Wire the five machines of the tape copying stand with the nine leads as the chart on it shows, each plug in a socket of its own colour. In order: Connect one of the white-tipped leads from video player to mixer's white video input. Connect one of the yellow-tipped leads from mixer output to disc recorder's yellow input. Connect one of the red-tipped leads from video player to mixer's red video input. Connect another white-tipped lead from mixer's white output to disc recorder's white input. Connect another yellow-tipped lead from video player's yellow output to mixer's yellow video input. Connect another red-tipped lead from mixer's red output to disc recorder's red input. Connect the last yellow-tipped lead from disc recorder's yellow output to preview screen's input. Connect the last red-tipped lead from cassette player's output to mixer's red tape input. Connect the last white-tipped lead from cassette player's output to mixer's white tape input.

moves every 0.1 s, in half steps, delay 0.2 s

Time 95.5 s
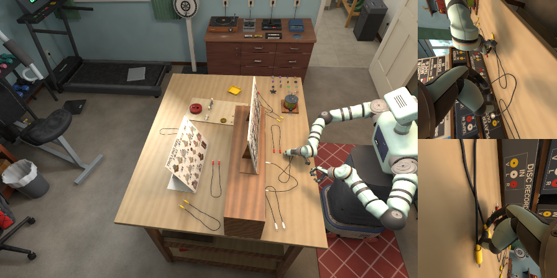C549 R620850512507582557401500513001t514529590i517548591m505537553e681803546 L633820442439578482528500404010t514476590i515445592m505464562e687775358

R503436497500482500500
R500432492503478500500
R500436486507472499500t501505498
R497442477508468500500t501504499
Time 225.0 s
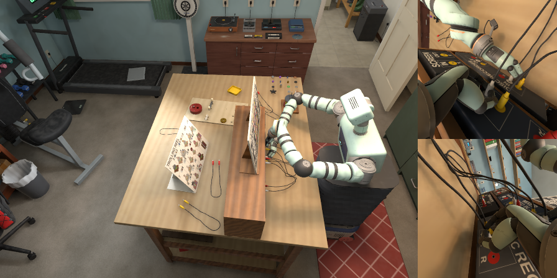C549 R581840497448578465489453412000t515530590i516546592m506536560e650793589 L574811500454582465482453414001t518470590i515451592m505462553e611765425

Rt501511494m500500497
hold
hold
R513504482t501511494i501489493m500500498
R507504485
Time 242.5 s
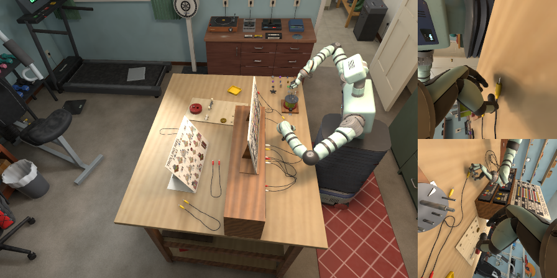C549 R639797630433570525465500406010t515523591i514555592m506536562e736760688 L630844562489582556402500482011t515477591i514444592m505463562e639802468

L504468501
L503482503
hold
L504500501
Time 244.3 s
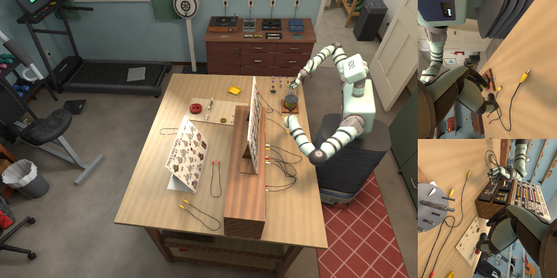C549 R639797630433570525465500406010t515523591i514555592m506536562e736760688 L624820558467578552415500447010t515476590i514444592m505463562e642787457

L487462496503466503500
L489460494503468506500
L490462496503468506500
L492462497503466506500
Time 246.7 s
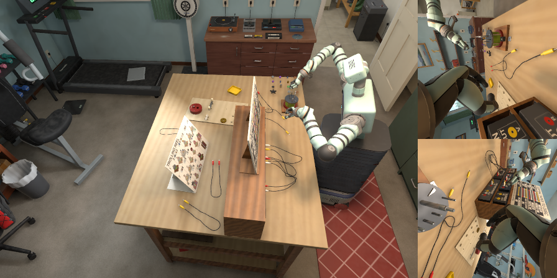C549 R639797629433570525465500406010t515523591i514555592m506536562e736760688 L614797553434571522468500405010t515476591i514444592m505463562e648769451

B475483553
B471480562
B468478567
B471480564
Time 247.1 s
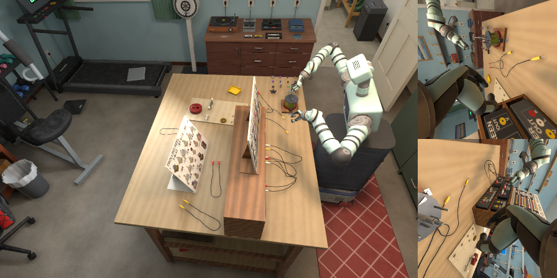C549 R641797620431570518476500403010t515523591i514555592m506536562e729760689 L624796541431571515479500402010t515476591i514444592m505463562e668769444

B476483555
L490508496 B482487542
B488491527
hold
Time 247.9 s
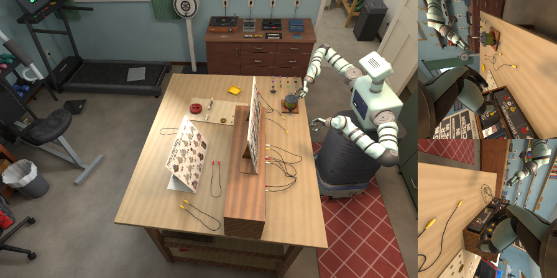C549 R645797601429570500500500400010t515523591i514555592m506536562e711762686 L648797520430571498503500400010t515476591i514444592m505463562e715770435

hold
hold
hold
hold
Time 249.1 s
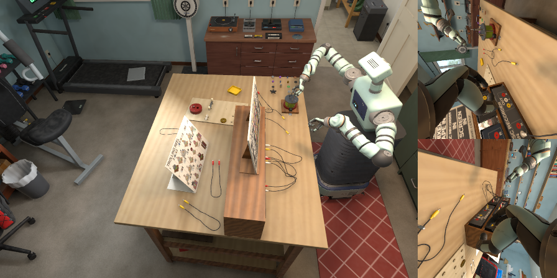C549 R638797609429570500500500400010t515523591i514555592m506536562e715761688 L646799522432572489515500401010t515476591i514444592m505463562e709773438

R445500576 L490520527501464499500
R457500559 L490520527501464499500
R470500544501502499500 L488520525501464499500
R484500524 L490520524501464499500
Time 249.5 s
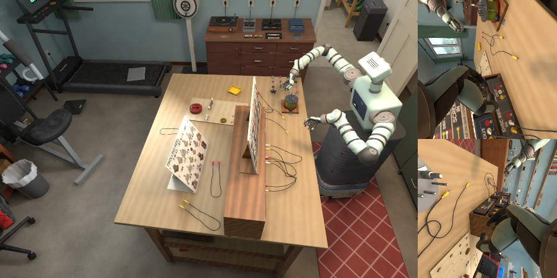C549 R625797626430571499500499400010t515523591i514555592m506536562e716763689 L644804527439574472541500409010t515476591i514444592m505463562e696777447

R494500508 L491520525503464497500
L491520525503464497500
L490522524501464499500
L488522525501466499500
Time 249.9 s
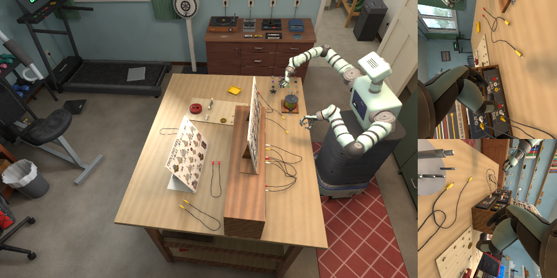C549 R620797633430572500499500400010t515523591i514555592m506536562e715765688 L641808533450576458564500424010t515476591i514444592m505463562e685779460

L488520525501466499500
L490520524501464499500
L490520524504464499500
L490520524503466500500
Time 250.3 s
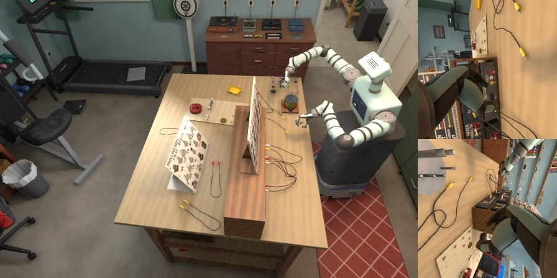C549 R620797633430572500499500400010t515523591i514555592m506536562e715765688 L638813538464577447583499444010t515476591i514444592m505463562e677779474

L490520524503466500500
L490518524504464501500
L490520524504464501500
L490520524503466500500
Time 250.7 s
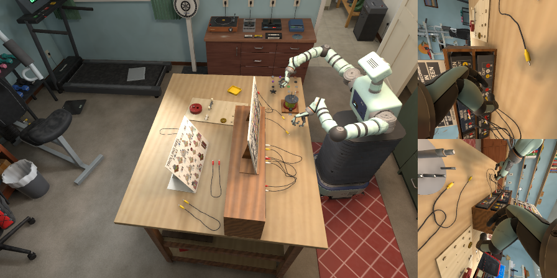C549 R620797633430572500499500400010t515523591i514555592m506536562e715765688 L636817544481578440595499469010t515476591i514444592m505463562e673777488

L490520524504466499500
L491520523506466500500
L491520523504466501500
L490520524504466501500
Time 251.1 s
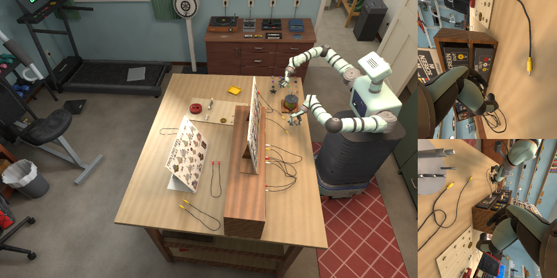C549 R620797633430572500499500400010t515523591i514555592m506536562e715765688 L634821549498579439600500496010t515476591i514444592m505463562e671774502

L490520524504466501500
L491524523503468500500
L491528520501472501500
L494536514503478503500
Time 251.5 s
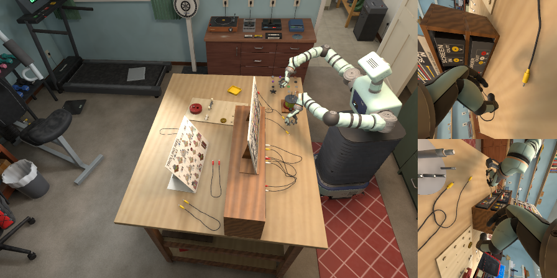C549 R620797633430572501499500400010t515523591i514555592m506536562e715765688 L631826555514581443597500523010t515476591i514444592m505463562e672774516

L499546507503486503500
L501552501501494501500
L501548499e507542510
L501536499e506532506
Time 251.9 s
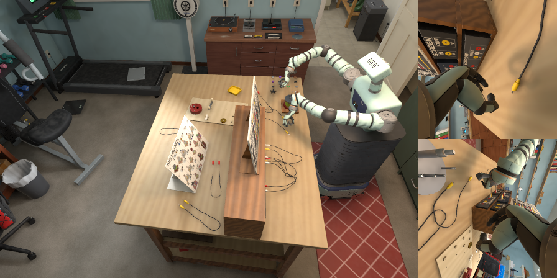C549 R620797633430572500499500400010t515523591i514555592m506536562e715765688 L630834559524582447591500541010t515476591i514444592m505463562e675780527

L504524499
L503512497
L503504497
hold
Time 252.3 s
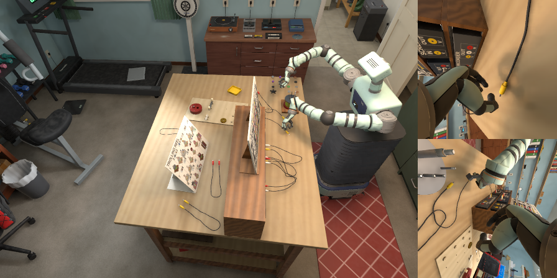C549 R620797633430572500499500400010t515523591i514555592m506536562e715765688 L630842559524582447591500541010t515476591i514444592m505463562e676786528

hold
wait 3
R504500496 L501500493
R503500494 L502498490
R501500493
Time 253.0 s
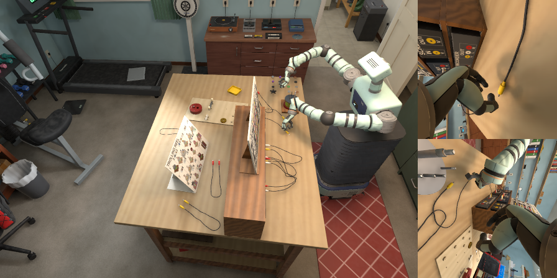C549 R621797633430572500499500400010t515523591i514555592m506536562e715765688 L630843559523582447591500541010t515476591i514444592m505463562e676787528

hold
hold
L503508500
L503514500500502500500
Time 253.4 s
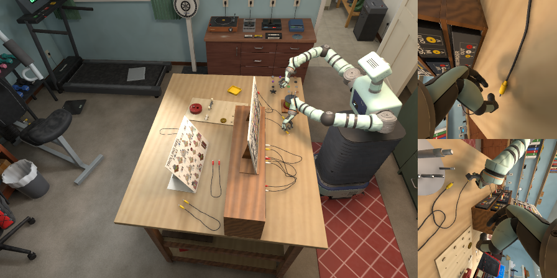C549 R620797632430572500499500400010t515523591i514555592m506536562e714765688 L629842558523582447591500541010t515476591i514444592m505463562e676786527

L504522499500504500500
L504530499500504500500
L504530499501504501500
L503526497
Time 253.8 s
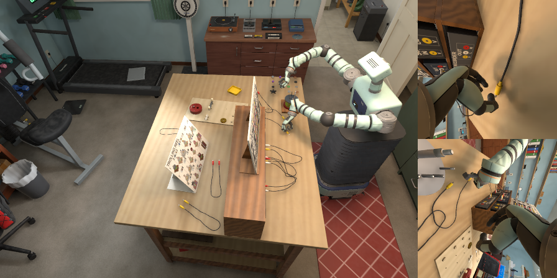C549 R621797632430572500499500400010t515523591i514555592m506536562e714765688 L630846558523582447592500539010t515476591i514444592m505463562e676788527

L503520497
L503512497500500500500
hold
hold
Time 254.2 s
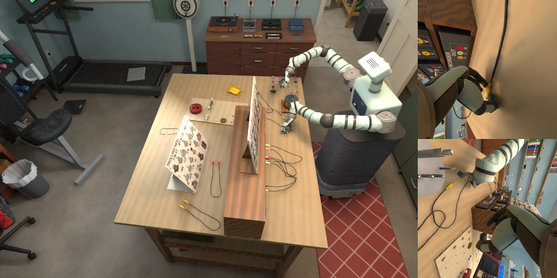C549 R621797632430572500499500400010t515523591i514555592m506536562e714765688 L630851558522582447593500538010t515476590i514444592m505463562e677792528

L501504499
Lt499501500i500501499
Lt500501500
Lt500498500i500503500
Lt501496500i501504500
hold
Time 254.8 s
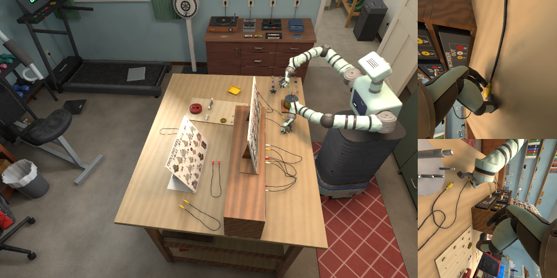C549 R621797632430572500499500400010t515523591i514555592m506536562e714765688 L630851558522582447593500538010t514476590i515445591m505463562e677792528

Li501505500
Lt500498500
Li500504501
Lt500502500i499500500
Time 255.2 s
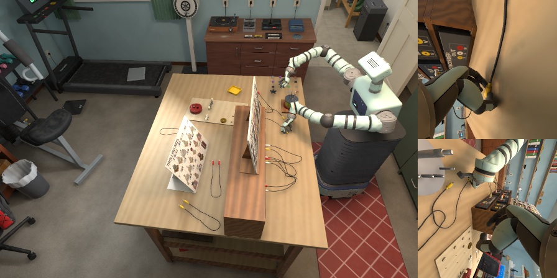C549 R621797632430572500499500400010t515523591i514555592m506536562e714765688 L630851559521582447593500538004t515473590i515449591m505463562e677792528

Lt500499499i500503499m500500499
Lt501494497i501506497m500500497
Lt501492496i501508496
L504502499m500500497
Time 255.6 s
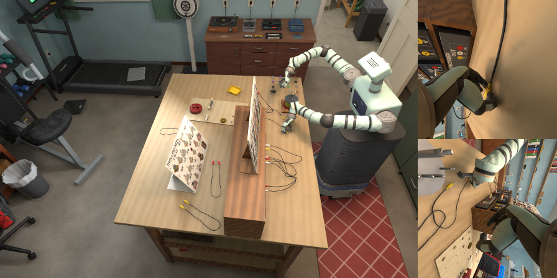C549 R621797632430572500499500400010t515523591i514555592m506536562e714765688 L629851559521582447593500538004t514473590i515450591m505463561e677792528

Lt501491496i501509496m500500497
hold
Li502509496m500500497
hold
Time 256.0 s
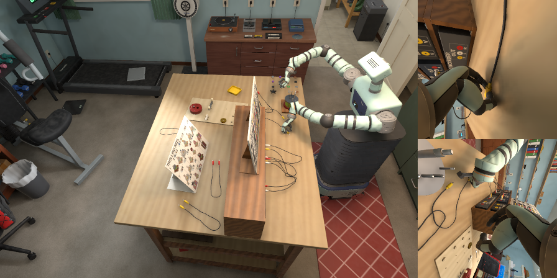C549 R621797632430572500499500400010t515523591i514555592m506536562e714765688 L630851559522582447593500538002t514472590i515451591m505463557e677792528

hold
Lm500500498e503516497
Le506534494
Le509538494
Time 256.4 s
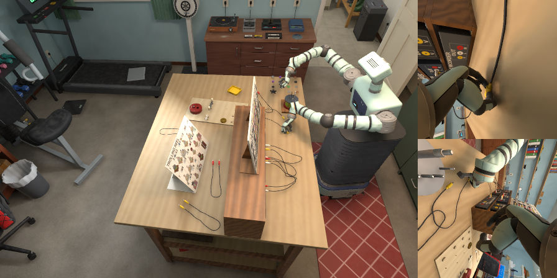C549 R621797632430572500499500400010t515523591i514555592m506536562e714765688 L630851558521582447593500538002t514472590i516451591m505463555e677792528

Le510538499
hold
hold
hold
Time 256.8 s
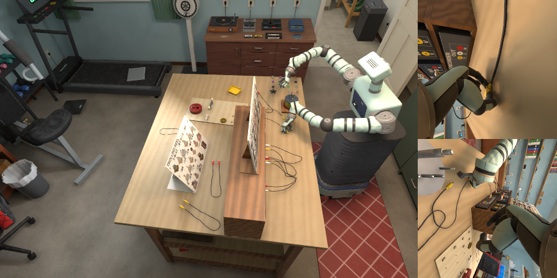C549 R621797632430572500499500400010t515523591i514555592m506536562e714765688 L630851559522582447593500538002t514472590i516452591m505463554e678800527

hold
Re496512501
Re493522504
Re493530499
Re492532500
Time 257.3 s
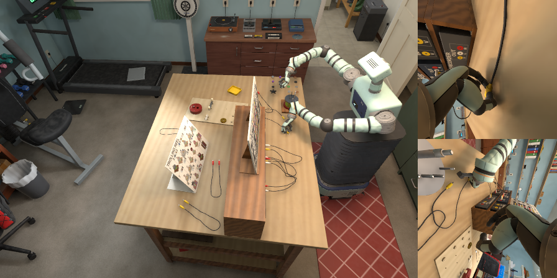C549 R621797632430572500499500400010t515523591i514555592m506536562e714766688 L630851559521582447593500538002t514472590i516452591m505463554e679801526

Re492532500
hold
hold
hold
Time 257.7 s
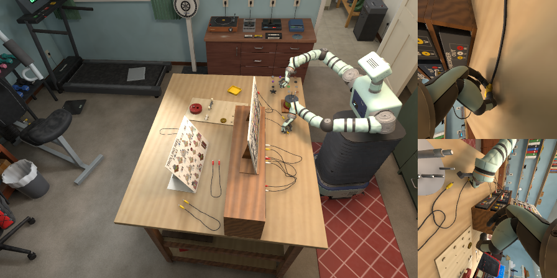C549 R621797632430572500499500400010t515523591i514555592m506536562e713772689 L630851559521582447593500538002t514472590i516452591m505463554e679801526

hold
R507500493 L504500496
R511500486 L504492496
R516500482 L503478497500502500500t502492497i500507496m500499499
R516500482 L501464499500506500500t502496499i500504498e489468491
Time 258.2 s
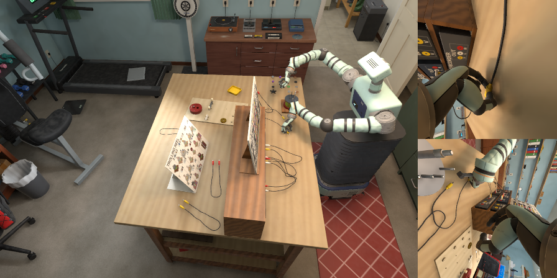C549 R621797632430572500499500400010t515523591i514555592m506536562e714772689 L630851559521582447593500538002t514472590i516452591m505463554e678801526

R511500486 L503450500500514500500t502497499e482448481
R507502490 L503440500500520500500i501503499e479434476
L501438501499526499500t500495498i500504498e483436477
L499442504494530497500t500494497i500505497e490452482
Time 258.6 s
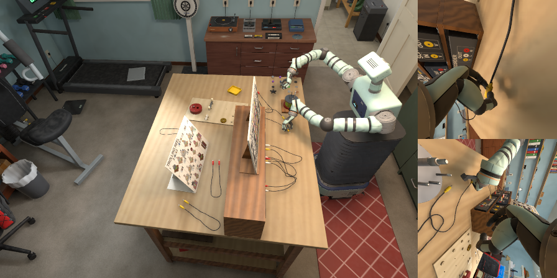C549 R623797629430571501499500400010t515523591i514555592m506536562e714771689 L630843559518582446595500532003t516472590i516452591m505462553e676795523

R503500497 L497448508493532499500t500495498i500504498
L497456514493532499500t500496499
L496460516492534500500
L494462514490534501500
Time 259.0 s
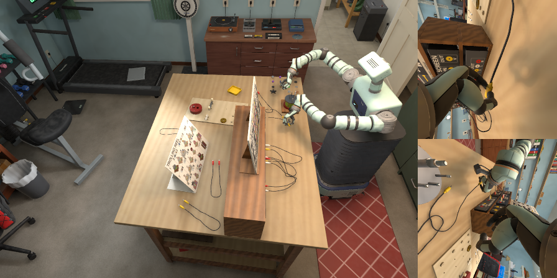C549 R624797628430572500499500400010t515523591i514555592m506536562e714771689 L629830560506580440599500510003t516472590i515452591m505462553e673784518

L496464513490532501500t500496498
L497464514492532500500
L496462516493534501500
L496464516491534503500
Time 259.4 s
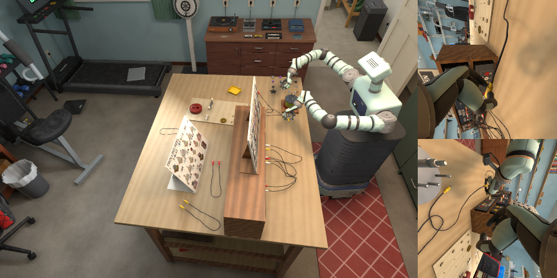C549 R624797628430572500499500400010t515523591i514555592m506536562e714771689 L626821564490575435599500484003t515472590i515452591m505462553e672781516

L497464514491534503500e497498489
L497462514493534504500
L497464514491532506500
L496464516491532506500i501503498
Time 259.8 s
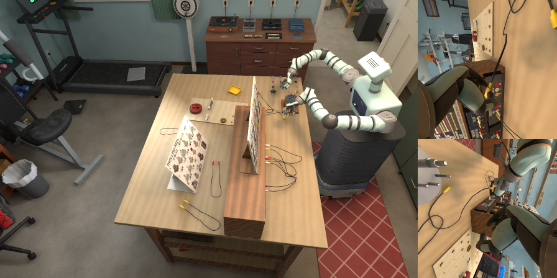C549 R624797628430572500499500400010t515523591i514555592m506536562e714772689 L624812568471571435591499459003t515472590i515452591m505462553e672780513

L496464516494534506500
L497462514494534506500
L496460513491532508500
L496456513491530511500
